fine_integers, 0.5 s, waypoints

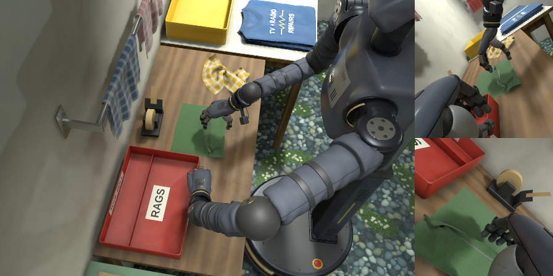R 440 -113 835, 1 0 -100, 100 5 1, 70, tips 15 4 124, 21 89 125, 4 89 125, -13 90 122, -27 92 108. L 459 160 889, 1 -37 -93, -14 92 -36, 10, tips 16 -37 123, 21 -61 124, 4 -63 125, -12 -62 121, -28 -64 110. Base. Camera 427 765 2099, 3 -54 -84, -99 -10 3
43981,-11273,83518,21595,22739,55,6998,1515,428,12402,2122,8923,12536,364,8928,12499,-1277,8986,12175,-2745,9155,10838,45853,15957,88875,2147,-30666,5832,989,1583,-3672,12257,2074,-6067,12446,422,-6257,12471,-1240,-6197,12146,-2770,-6393,10960,0,0,0

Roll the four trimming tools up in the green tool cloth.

43805,-11021,82665,21867,22247,306,7199,1517,289,12400,2122,9023,12536,364,9028,12499,-1277,9086,12175,-2745,9255,10838,44955,19102,87001,-1472,-30071,7998,1089,1546,-3426,12468,2083,-5925,12576,423,-5940,12501,-1240,-5997,12146,-2764,-6287,10960,1,0,-1
